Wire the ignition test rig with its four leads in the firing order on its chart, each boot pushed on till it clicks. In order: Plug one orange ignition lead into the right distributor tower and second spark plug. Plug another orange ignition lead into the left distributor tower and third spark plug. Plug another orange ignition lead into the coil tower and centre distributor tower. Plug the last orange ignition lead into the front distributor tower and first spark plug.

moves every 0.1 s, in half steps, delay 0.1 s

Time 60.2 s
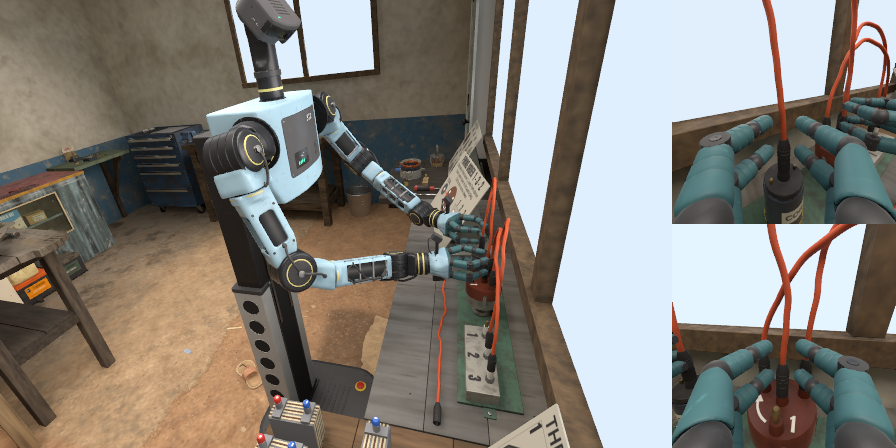C526 R581636441599499487487498401023t518481631i519520631m481519631r481481631e464610416 L593635478559500419419501441023t518519631i519481631m481481631r481520631e514596569

R439498486473470509500e425494405 L459496535530500509500
R436500479466458511500e422482389 L456498531539502510500
R439502469463450514500e430466376 L458502524544504513500
R444506464462446519500e440452370 L462506519546504512500
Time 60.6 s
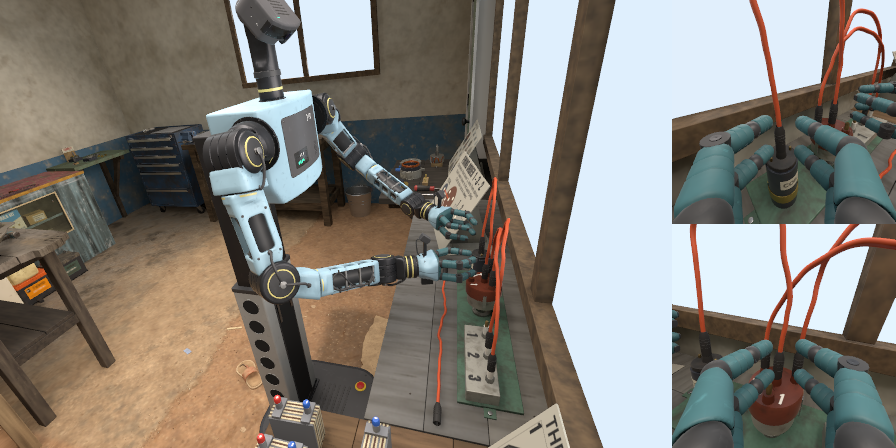C526 R571635439600504503504484401023t518481631i519520631m481519631r481481631e453608402 L586634483559517421419507442023t518519631i519481631m481481631r481520631e509591579

R453506459463444523500 L467510515546506512500
R458506457464442525500 L472514511544506513500
R462504456465440528500 L478516509544508513500
R464506453466440532500 L480516509542510513500
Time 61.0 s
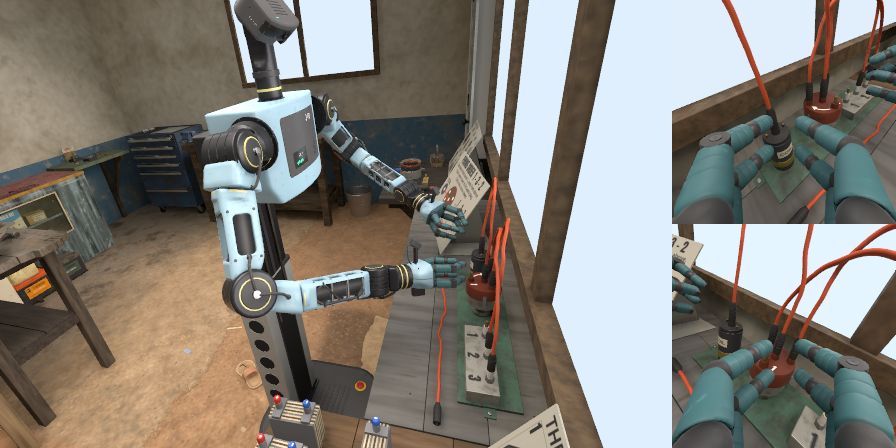C526 R562636434594518530535467412023t518481631i519520631m481519631r481481631e450599383 L580635486555539426417516447023t518519631i519481631m481481631r481519631e508587583

R464508449468444536500 L482518508542510514500
R464510442467446540500 L482520508542512514500
R462512436466450545500 L484522507544514513500
R461514426465454547500 L484522509544516513500
